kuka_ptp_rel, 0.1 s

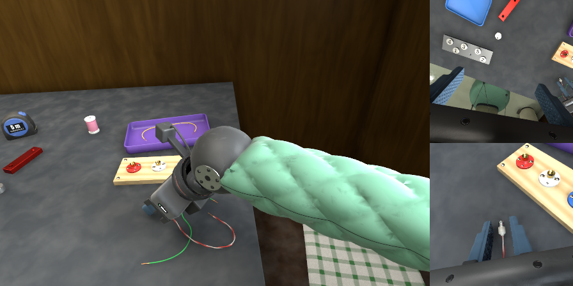R joints 61 74 -66 125 81 -45 -1, 690 -287 20, 45 54 -71, 77 -64 0, 26. L joints 114 27 -93 91 111 -97 65, 779 23 308, 0 0 -100, 0 -100 0, 110. Torso joints 500. Camera 310 -350 394, 82 -11 -56, -17 -98 -5

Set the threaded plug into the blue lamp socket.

R: PTP_REL {A1 -0.05, A2 0.00, A3 -0.03, A4 -0.03, A5 -0.02, A6 0.06, A7 -0.04}
